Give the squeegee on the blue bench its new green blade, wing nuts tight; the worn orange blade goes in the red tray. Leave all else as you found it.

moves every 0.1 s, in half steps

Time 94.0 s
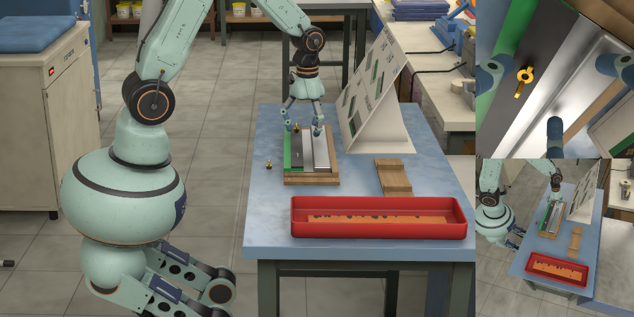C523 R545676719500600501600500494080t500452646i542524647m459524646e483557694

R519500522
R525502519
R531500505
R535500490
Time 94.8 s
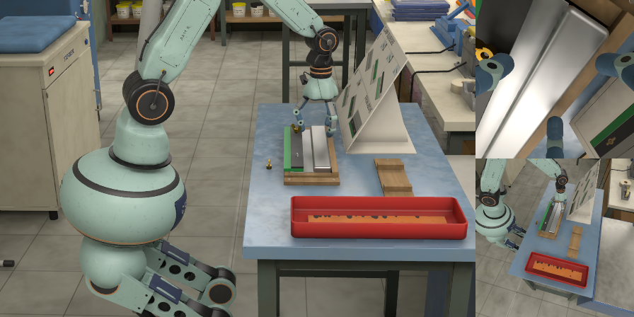C523 R553676717500600501600500494079t500453647i542524647m459524646e488560694

R464502479t500501500
R460502499t500498500
R465502521t500496500
R477502535t500495500
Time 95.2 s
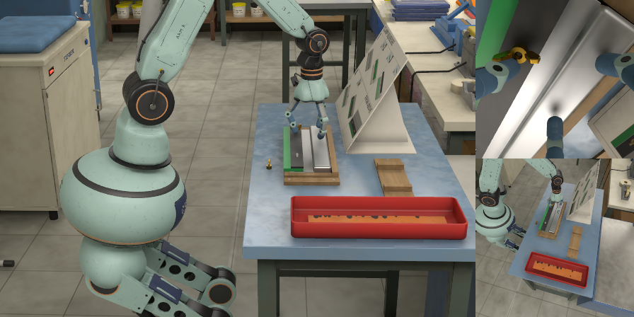C523 R546676715500600501600500494077t500457646i542524647m459524646e484557693

R495500542t500494500
R515500542t500496500
R530502526
R537500509t500501501
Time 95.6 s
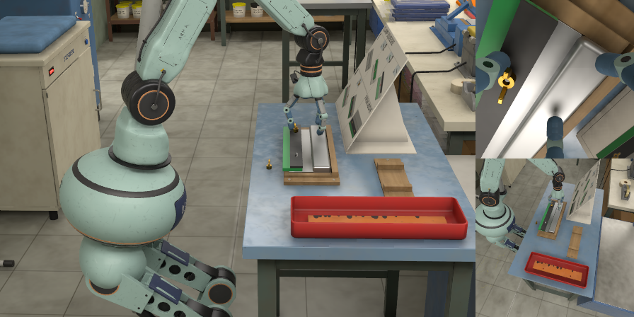C523 R548676723500600500600500495083t500447646i542524647m459524646e486559696

R533500487t500504501
R527500472t500505500
R509500463t500507500
R491502458t500507499
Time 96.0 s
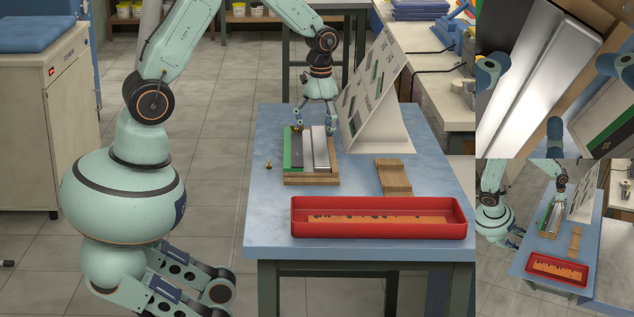C523 R554676719500600501600500494081t500450647i542524647m459524646e489560695

R475502465
R465500481
R461500503
R465502521t500496501
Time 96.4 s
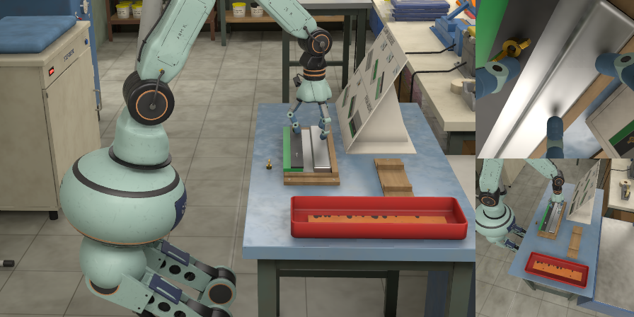C523 R548676714500600501600500494076t500458646i542524647m459524646e484558693

R480502533t500495501
R495500537t500494501
R506500532t500496500
R513502523
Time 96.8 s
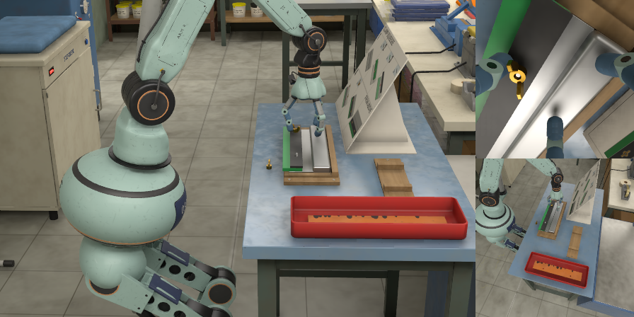C523 R546676721500600500600500495081t500450647i542524647m459524646e484558695

R510500513
Rt500503500
Rt500504500
Rt500505500
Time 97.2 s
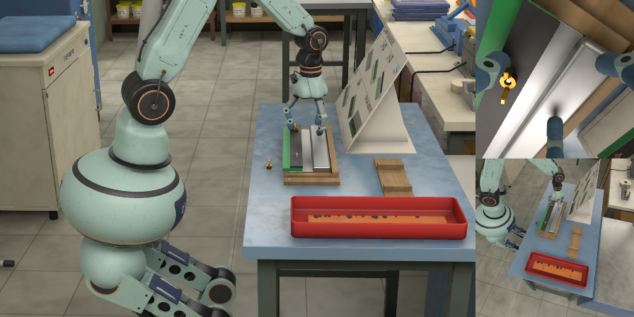C523 R547676722500600500600500495083t500448647i542524647m459524646e485558695

R503500501t500505500
R509500505t500506500
R516500506
R524500500t500506499
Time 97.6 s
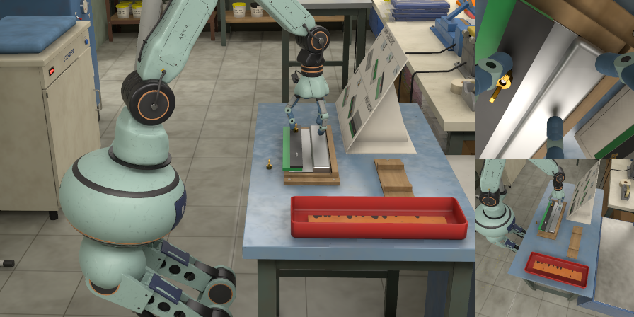C523 R549676723500600501600500494081t500450647i542524647m459524646e486559696

R529500491
R524500476t500505499
R514500463
R497502460
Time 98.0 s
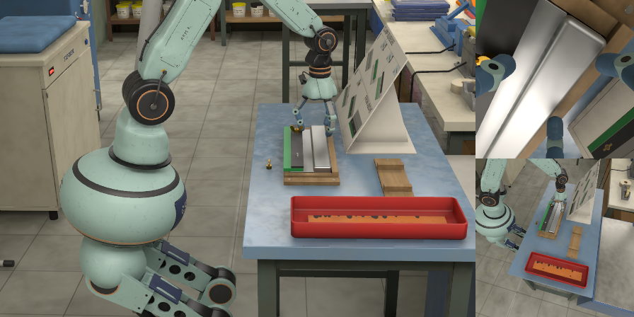C523 R553676719500600501600500494079t500454646i542524647m459524646e489560695

R479502465
R467500480
R461500496t500497501
R466502516t500495501
